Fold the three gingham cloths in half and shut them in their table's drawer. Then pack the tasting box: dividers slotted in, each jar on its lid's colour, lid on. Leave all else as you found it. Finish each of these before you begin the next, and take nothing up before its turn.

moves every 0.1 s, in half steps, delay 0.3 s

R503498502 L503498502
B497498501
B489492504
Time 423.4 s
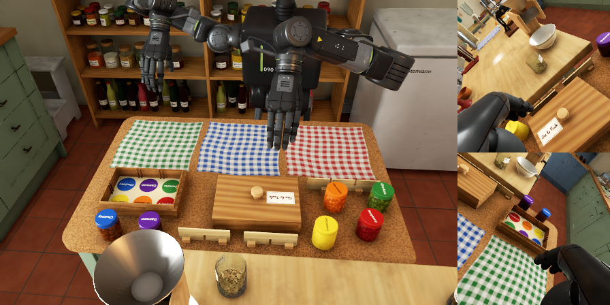C541 R444635488500600500478500402096t515488623i521606624m504606625r487607622l472604602e415605581 L522633417500600500522500598096t515512623i521394624m504394625r487393622l472396602e599615455

B477484507
R499496509 B466477511
B457471514
B451466516
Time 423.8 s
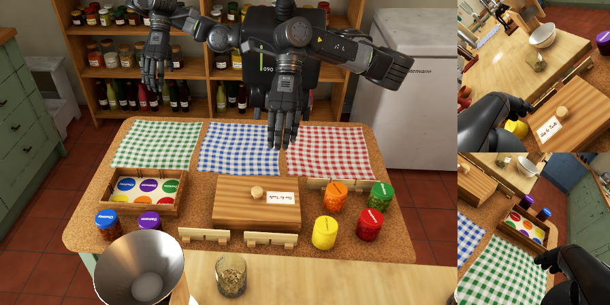C541 R444636490500600501479501402096t515488623i521606624m504606625r487607622l472604602e414606582 L522634418500600501521499598096t515512623i521394624m504394625r487393622l472396602e599615457

B447463517
B447463517
B448464517
B453467515
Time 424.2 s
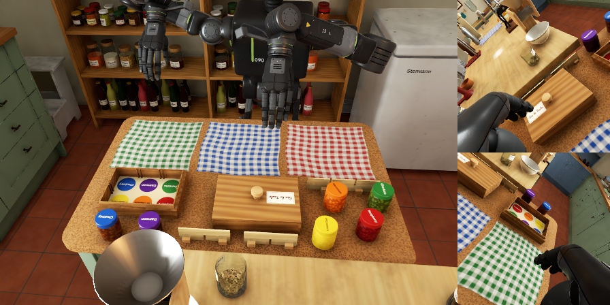C541 R438635508500600500483500402096t515488623i521606624m504606625r487607622l472604602e406606596 L519633439500600500517500599096t515512623i521394624m504394625r487393622l472396602e596615478

B459472514
B469479510
B480486507
B491494503
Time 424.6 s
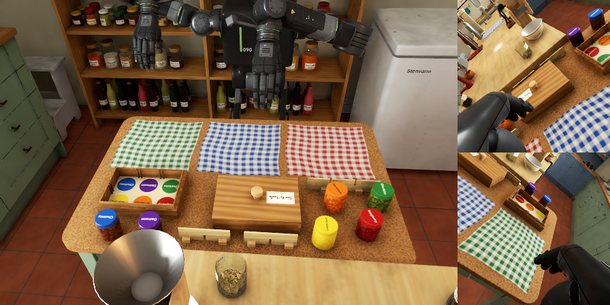C541 R431635526500600500487500401096t515488623i521606624m504606625r487607622l472604602e394605613 L515633461500600500513500599096t515512623i521394624m504394625r487393622l472396602e589615504

hold
hold
hold
hold
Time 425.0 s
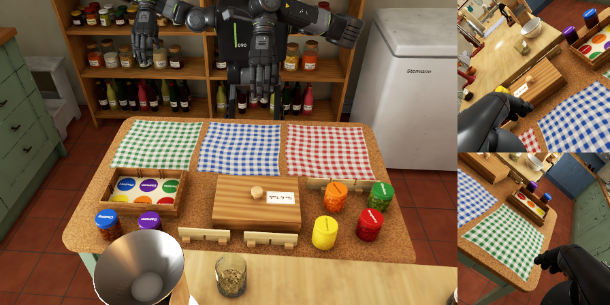C541 R428635532500600500489500401096t515488623i521606624m504606625r487607622l472604602e389605620 L513633469500600500511500599096t515512623i521394624m504394625r487393622l472396602e587615515

hold
hold
hold
hold
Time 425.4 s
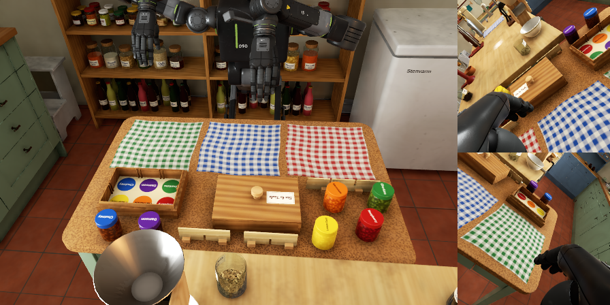C541 R428635531500600500489500401096t515488623i521606624m504606625r487607622l472604602e389605620 L514633468500600500511500599096t515512623i521394624m504394625r487393622l472396602e587615515

L514506492500506500500t500497501i500501500m500501500r500502500l500501501
L527516484500512500500t500492502i500504501m500502500r500506500l500504502
L544532471500520500500t500496501i500504501m500505500r500505500l500503502
L553544465499524502500t500495500i500506501m500505500r500505500
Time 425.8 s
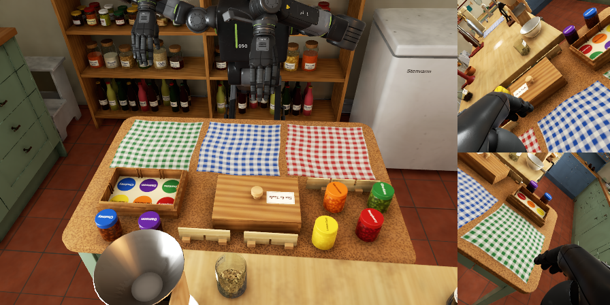C541 R428635531500600500489500401096t515488623i521606624m504606625r487607622l472604602e389605620 L514633468500600500511500599096t515512623i521394624m504394625r487393622l472396602e587615515

L553554465499524502500t500497500i500506500m500505500r500505500
L545558469500522500500t500496500i500505500m500505500r500505500l500504502
L528560482500518500500t500495500i500504500m500505500r500505500l500504502
L515562491500514500500t500493500i500507500m500507500r500507500l500505502
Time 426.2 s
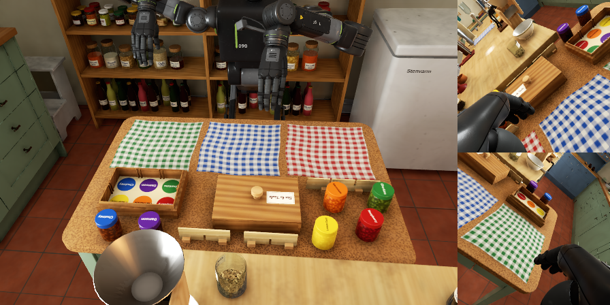C541 R428635531500600500489500401096t515488623i521606624m504606625r487607622l472604602e389605620 L521640463500600500524500597090t515505624i521401626m504399625r488400622l472399604e594620515

L507566497499510502500t500491500i500505500m500511500r500505500l501508503
L504570500500508500500t500494500i500506500m500512500r500507500l501507503e518534504
L503576502t500491500i500509500m500512500r500510500l500510502
L501576503500504500500t500496500i500503500m499500500r500507500l500506501
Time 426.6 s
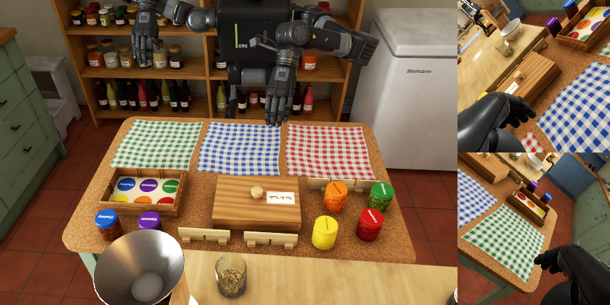C541 R428635531500600500489500401096t515488623i521606624m504606625r487607622l472604602e389606620 L526652459500600500535500594075t515498625i521409625m504406625r488408622l472404607e601629516

L502566501t500485499i500507500m500501500r500506500l500506500
L502550501t500499500i500503500m500505500
L503528502t500497500i500505500m500505500r500505500l500505500
Lt499500500i500505500m500505500r500504500
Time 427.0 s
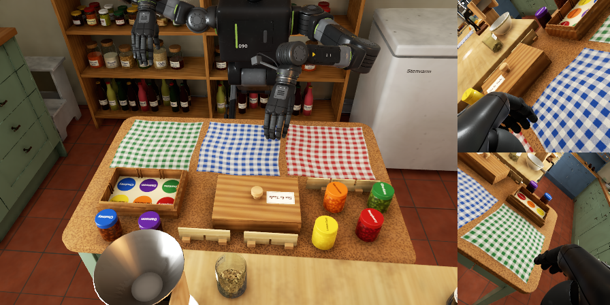C541 R428635531500600500489500401096t515488623i521606624m504606625r487607622l472604602e389606620 L526666459500600500538500592059t515490625i521415625m504416625r488417622l473415609e604636517

Lt500491499m500501500
Lt501479496i500510499m500504499l500501500
Lt500498500i500502500m500501500
Lt500507501i500498500
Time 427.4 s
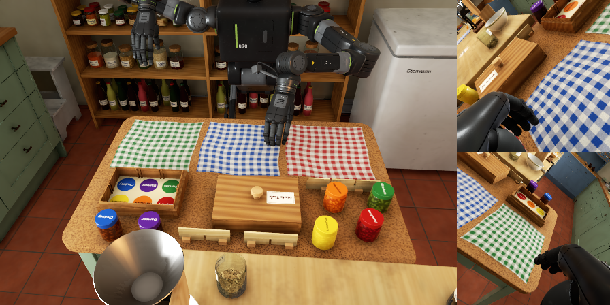C541 R428635531500600500489500401096t515488623i521606624m504606625r487607622l472604602e389606620 L526672459500600500538500592048t515484624i521422626m504422625r488422622l473420609e605640517

hold
L503494502i500498500
hold
hold
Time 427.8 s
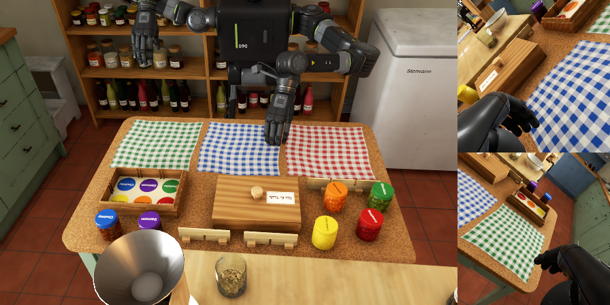C541 R428635531500600500489500401096t515488623i521606624m504606625r487607622l472604602e389606620 L526672459500600500538500592041t515480624i521424625m504423625r488422622l473420609e605640517

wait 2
R499498502
R496500500498502496500
R488502497497504493500
R479506492496506488500e488536500
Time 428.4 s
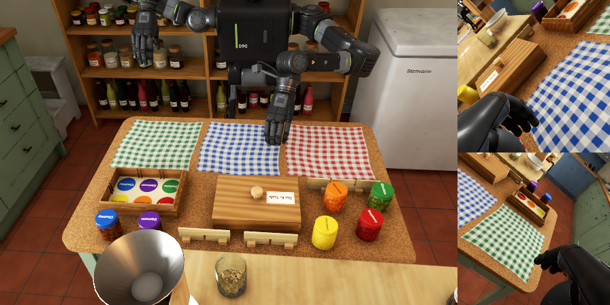C541 R428635531500600500489500401096t515488623i521606624m504606625r487607622l472604602e389606620 L527671459500600500538500592045t515483624i521423625m504423625r488422622l473420609e605640517

R472512488495508485500
R473518483494510482500
R475526475496508481500
R481532467497506479500e483574471
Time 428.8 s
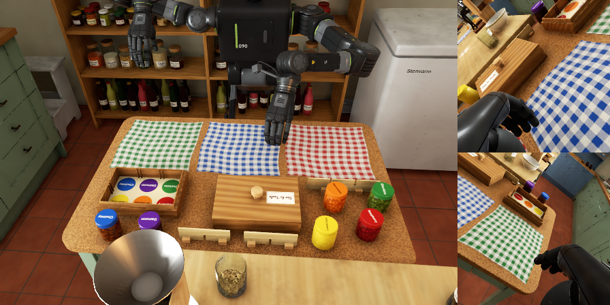C541 R425636530506600498486499401096t515488623i521606624m504606625r487607622l472604602e387610620 L527671459500600500538500592045t515483624i521423625m504423625r488422622l473420609e605640517

R489538458497504479500e484580457
R504542448499502478500e485588441
R519546439500498481500e492582426
R537544429501492484500e501572408
